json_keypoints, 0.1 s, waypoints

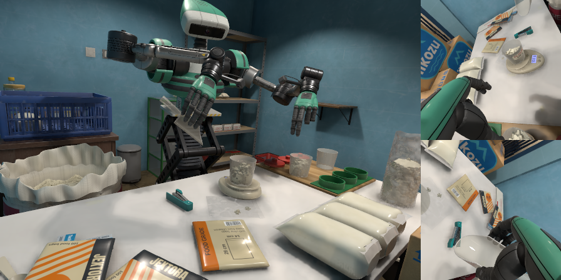R 552 -254 970, -17 -39 -90, 93 -37 -2, 51, tips 17 12 125, 21 78 126, 4 77 126, -13 76 122, -27 75 109. L 591 136 943, -1 1 -100, -60 80 1, 96, tips 15 12 123, 24 -106 124, 6 -106 126, -10 -40 66, -21 -39 60. Base. Camera 1207 -572 1083, -85 49 -22, 48 87 7
{"right": {"points": [572.2, -207.3, 1078.9, 518.7, -241.3, 971.1, 584.6, -267.3, 969.9], "thumb": [16.7, 11.7, 124.6], "index": [21.1, 77.9, 125.6], "middle": [4.0, 77.2, 125.7], "ring": [-12.8, 76.3, 121.6], "little": [-27.2, 74.5, 109.3]}, "left": {"points": [592.2, 135.4, 1062.6, 556.2, 182.5, 943.2, 625.7, 89.7, 942.0], "thumb": [15.1, 12.5, 122.9], "index": [23.6, -106.0, 124.1], "middle": [6.4, -106.2, 125.6], "ring": [-9.7, -40.2, 66.0], "little": [-21.4, -38.8, 59.6]}, "base": [0.0, 0.0, 0.000]}

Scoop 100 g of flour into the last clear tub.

{"right": {"points": [534.0, -280.3, 1071.2, 481.0, -308.1, 963.4, 529.4, -338.0, 962.3], "thumb": [18.9, 67.7, 102.6], "index": [20.3, 45.6, 116.3], "middle": [4.8, 59.7, 120.1], "ring": [-12.3, 70.5, 120.4], "little": [-27.1, 72.1, 109.2]}, "left": {"points": [592.6, 135.0, 1062.5, 556.3, 182.3, 943.3, 626.1, 89.7, 941.7], "thumb": [15.4, 12.7, 122.3], "index": [23.5, -106.2, 124.0], "middle": [6.3, -107.0, 125.4], "ring": [-9.8, -39.3, 65.6], "little": [-21.2, -39.0, 58.7]}, "base": [0.0, 0.1, 0.000]}
